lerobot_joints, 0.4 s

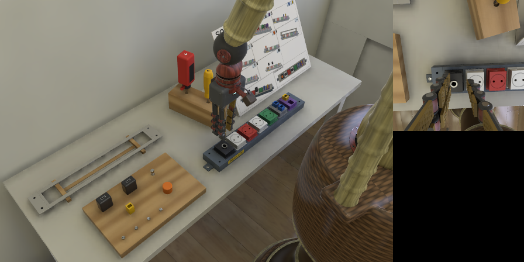R joints -35 7 47 106 -3 20 20, 375 236 107, 1 -1 -100, 29 -96 2, 30. Torso joints 260. Base. Camera -268 649 879, 62 -31 -72, -44 -90 0
{"j1.pos": -35.0, "j2.pos": 7.3, "j3.pos": 46.8, "j4.pos": 106.1, "j5.pos": -2.7, "j6.pos": 19.6, "j7.pos": 20.5, "grip.pos": 23, "t1.pos": 260.3, "forward.pos": 0.0, "left.pos": 0.0, "turn_left.pos": 0.0}

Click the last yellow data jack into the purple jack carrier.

{"j1.pos": -46.6, "j2.pos": 11.5, "j3.pos": 44.9, "j4.pos": 100.6, "j5.pos": -0.4, "j6.pos": 22.7, "j7.pos": 30.0, "grip.pos": 23, "t1.pos": 260.3, "forward.pos": -0.1, "left.pos": 0.2, "turn_left.pos": 0.0}
